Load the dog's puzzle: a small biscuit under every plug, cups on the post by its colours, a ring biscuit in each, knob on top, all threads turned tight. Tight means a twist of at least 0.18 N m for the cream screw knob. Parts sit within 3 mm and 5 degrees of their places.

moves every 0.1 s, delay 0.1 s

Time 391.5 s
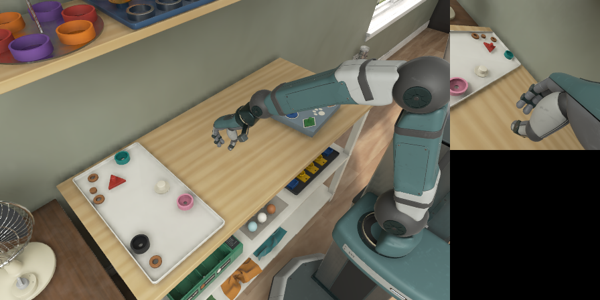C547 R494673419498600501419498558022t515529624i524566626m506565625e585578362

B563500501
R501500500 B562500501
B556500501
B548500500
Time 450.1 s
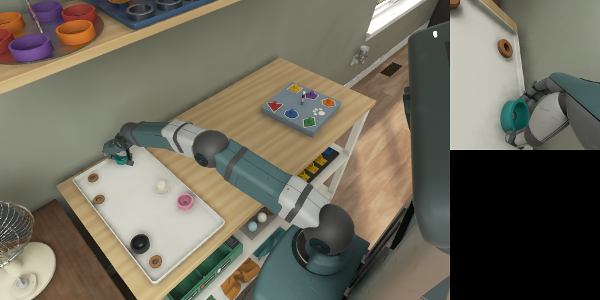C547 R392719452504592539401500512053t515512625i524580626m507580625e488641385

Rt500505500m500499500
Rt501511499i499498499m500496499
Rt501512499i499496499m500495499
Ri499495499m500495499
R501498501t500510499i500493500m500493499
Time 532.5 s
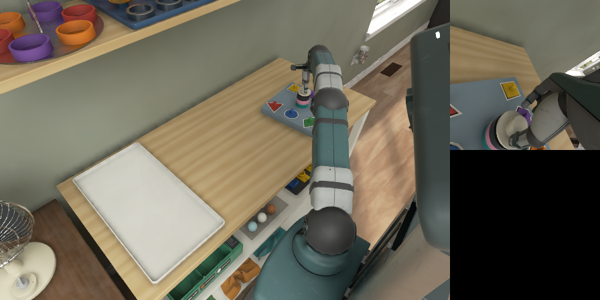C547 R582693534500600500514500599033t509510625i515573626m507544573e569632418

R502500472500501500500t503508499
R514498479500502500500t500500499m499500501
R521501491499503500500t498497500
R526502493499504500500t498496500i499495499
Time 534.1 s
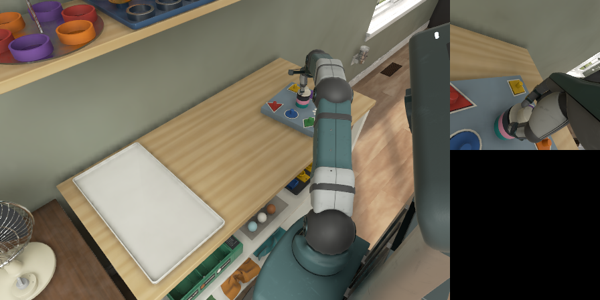C547 R580694527500600501514499599021t518524624i516575626m506544574e568620413

R526501496499504500500
R516501516t499499500i499491499
R501502529500499500500i500496500
R487503521500497500500i500499500
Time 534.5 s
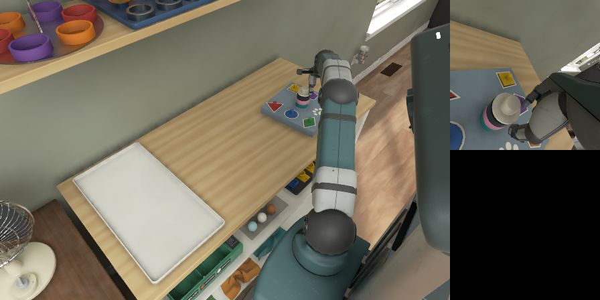C547 R589694528500600500519500598022t516522624i515573625m506544574e572624414

R479499508500497500500
R474499507500496500500t505505500
R476500504t510508500
R485500487501499500500t510514500
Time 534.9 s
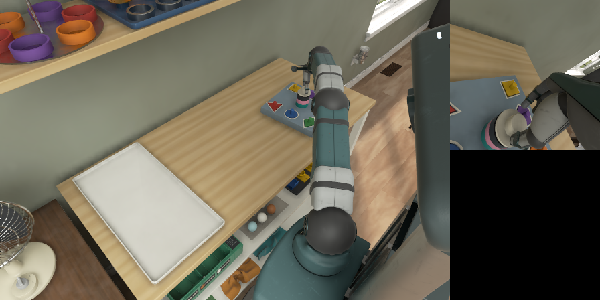C547 R583694534500600499514501599032t508511624i515572625m506544574e569633418

R499499472
R512498476500502500500t500501500
R520500489500504500500t498498500
R526502493499504500500
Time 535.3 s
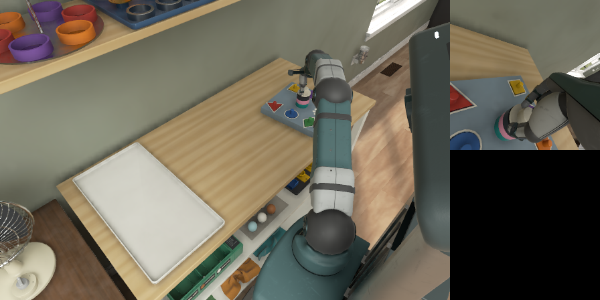C547 R580694527500600501514499599021t518524624i516575626m506544574e568620413

R527502495499504500500
R517502513i499491499
R502501529500500500500t499500500
R488502523500498500500i500499500
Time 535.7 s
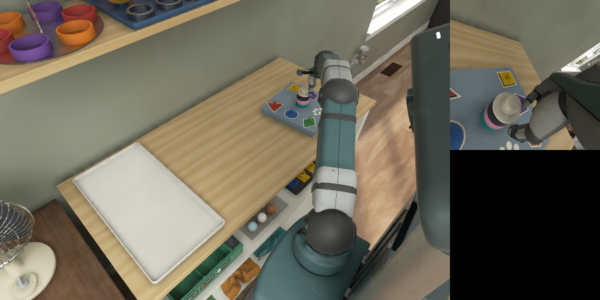C547 R589694528500600500519500598022t516521624i515573625m506544574e572623414

R480500510500497500500
R474500507500496500500
R478500506t509508500
R496500494501500500500t511514500
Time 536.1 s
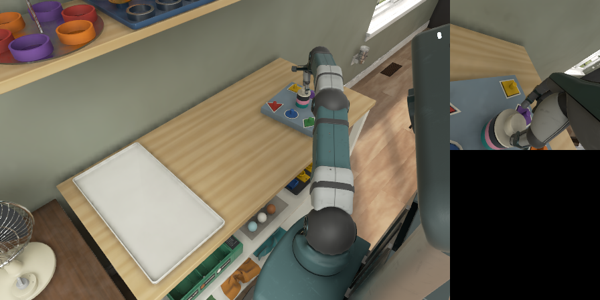C547 R583695534500600499515501599033t507510624i515572625m506544574e569633418

R514500483501502500500t507513499
R513499485t503508499
hold
Rt498503499
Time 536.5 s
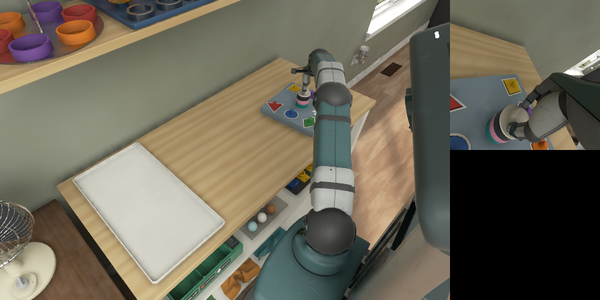C547 R584695530500600500516500599019t520524624i515572625m506544574e569625415

Rt498501499
R504499502500501500500t497501500
R513500508500502500500t497500500
R517500511t496500500
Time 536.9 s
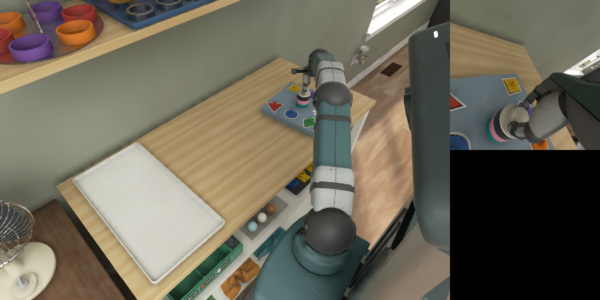C547 R584695530500600500516500599019t519524624i515572625m506544574e570625415

R503501510500500500500t495504499
R485501508500498500500t497508499
R474501508500496500500
R475501505t508510500
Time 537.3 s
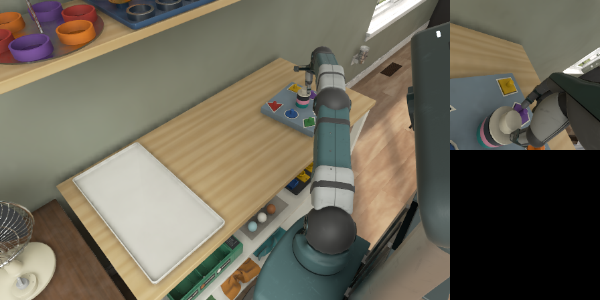C547 R586695533500600500516500599027t506516624i515572625m506544574e570632418

R484501489t512516500
R496501474t510517499
R511499476500502500500t504504500
R520499488500503500500t500496500
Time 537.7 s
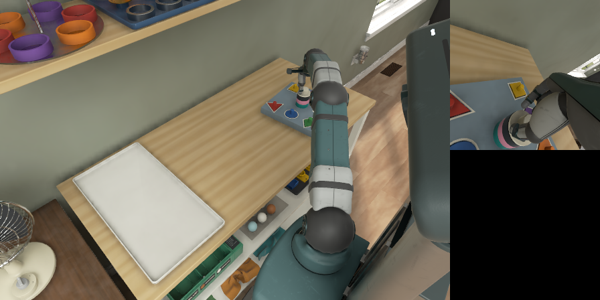C547 R579695529500600500514500599017t516526624i515572625m506544574e567622414

R525502494499504500500
R525501494499504500500t498495500i499493499
R512501509500501500500i500491499
R495501526500498500500i500496500
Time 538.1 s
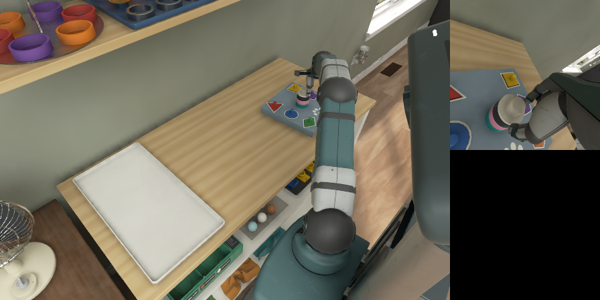C547 R588695525500600500518500598022t516522624i515575625m506544574e571620412

R486502522i500499500
R483500510500497500500i500501500
R481500506501497500500t505505500
R483501505501498500500t506508500
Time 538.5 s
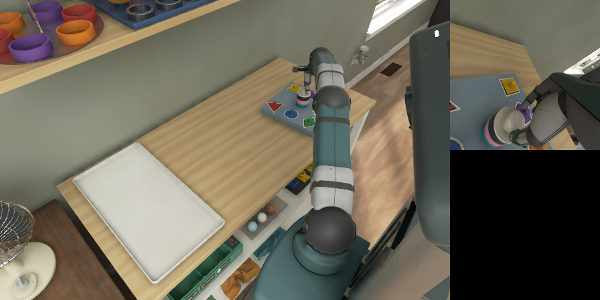C547 R584695532500600499516501599027t510515624i515572625m506544574e570630417

R494500492t506510500
R506499478500501500500t503508500
R513498480500503500500t500501500
R516500490500503500500t498498500
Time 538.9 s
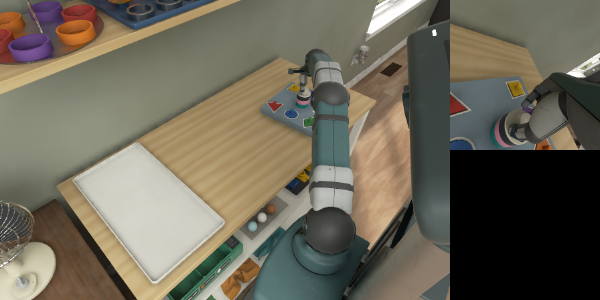C547 R581695529500600500514500599020t517523624i516572625m506544574e568623415

R518502494499503500500
R517500496i500495500
R506499510i500495500
R495501523500499500500i500498500
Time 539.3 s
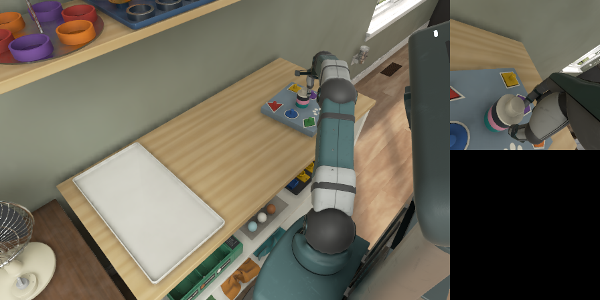C547 R588695526500600500518500598022t515522624i515574625m506544574e571621413

R487502519500498500500
R484500508500497500500i499501500
R481500506501497500500t505505500
R483500505501498500500t506508500
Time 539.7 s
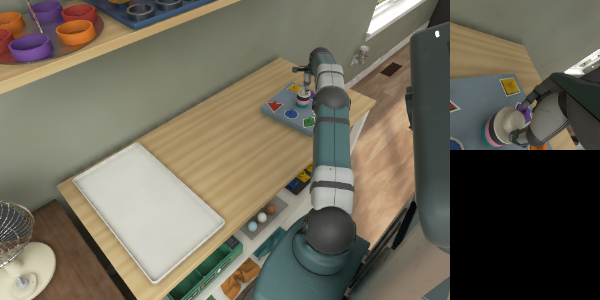C547 R584695532500600499515501599028t510515624i516572625m506544574e570630417

R494500492t506510499
R506500478500501500500t503508499
R513498480500503500500t500501500
R516499490500503500500t498498500
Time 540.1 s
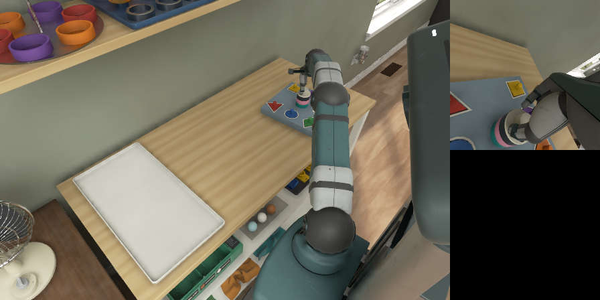C547 R581695529500600500514500599020t517523624i515573625m506544574e568624415

R518501494500503500500i500496499
R517500496i500495499
R506499510i500495499
R494500523499499500500i500498500
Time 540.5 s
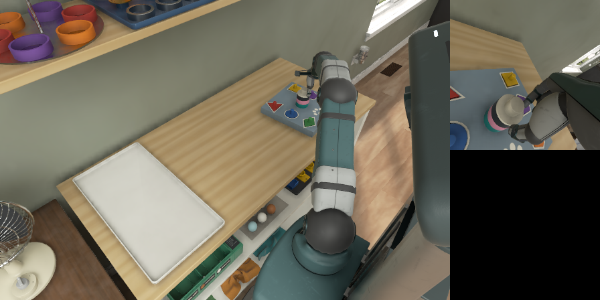C547 R588695526500600500518500598022t515522624i515573625m506544574e571621413

R487502519499498500500i500500501
R484500508500497500500
R482500506501497500500
R484501506t506507500
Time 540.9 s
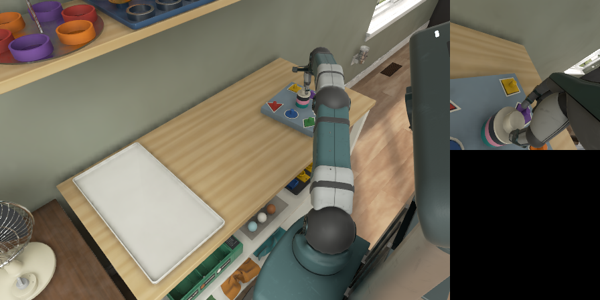C547 R584695532500600499515501599028t510515624i515573626m506544574e570630417

R499501496501500500500t506510500
R513500486500502500500t504509500
R513498488t501506500
R505499496500501500500
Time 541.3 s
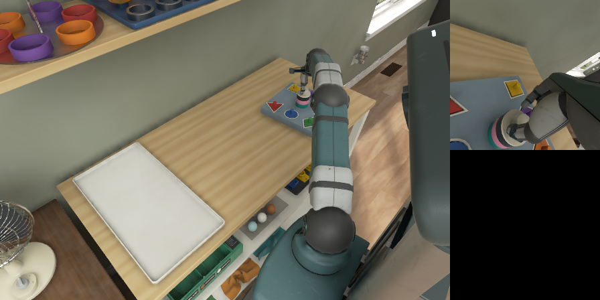C547 R583695531500600500515500599021t519522625i515573626m506544574e569627416

R500501500t498502500
Rt498501499
R501500501t497501499
R506500506500501500500t497500499
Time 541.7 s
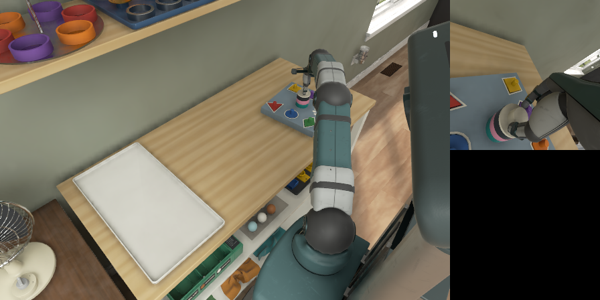C547 R584695530500600500516500599019t517524625i515573626m506544574e570625415

R507500509t497500500
R499501508500500500500
R489501506500498500500
R483501507501497500500t499508499
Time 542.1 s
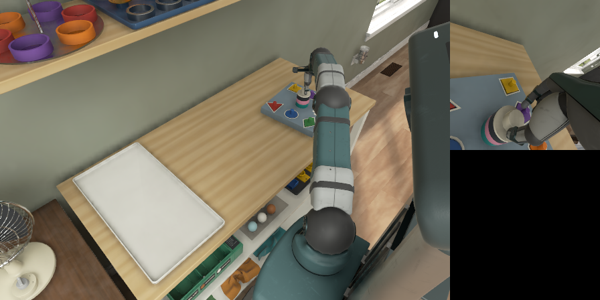C547 R585695532500600499517501599027t514516625i515573626m506544574e570630417

R484501505t503510499
R494501492t504512499
R505500479500501500500t503511499
R512499481500502500500t502506499
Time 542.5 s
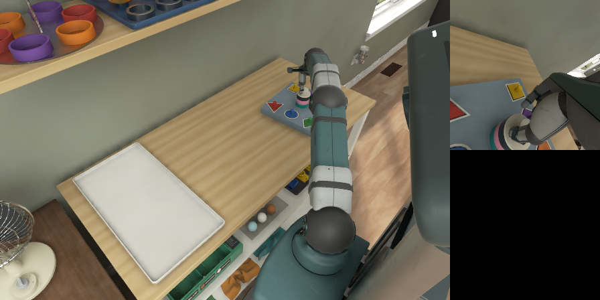C547 R580696532500600500514500599021t514522624i515573626m506544574e568627416

R515500491500502500500t501498500
R518502494499503500500t500495501i500496499
R517501495t500494501i500495499
R506499510i500495499
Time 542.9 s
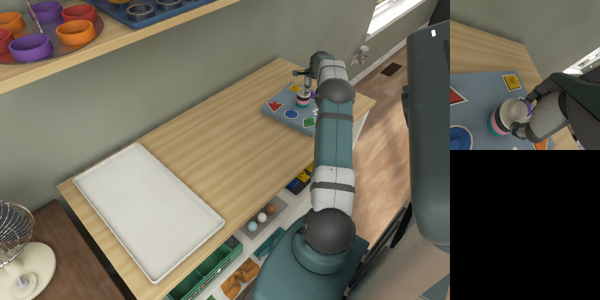C547 R586696527500600500517500598020t515525624i515576626m506544574e570621413

R494500523500499500500i500498499
R487502519500498500500i499500500
R484500508500497500500i500501500
R481500506501497500500
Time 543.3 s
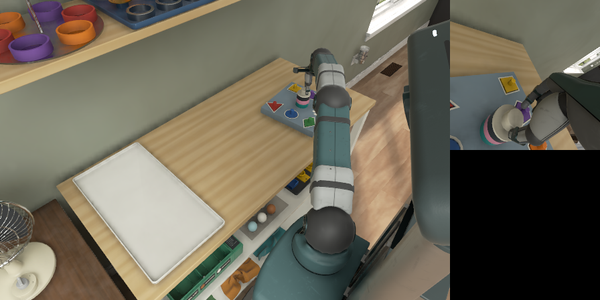C547 R586695532500600499517501599026t511517625i515572625m506544574e570629417

R484500506501498500500t506507500
R500500496500500500500t506510499
R514500486500502500500t503508499
R512498488
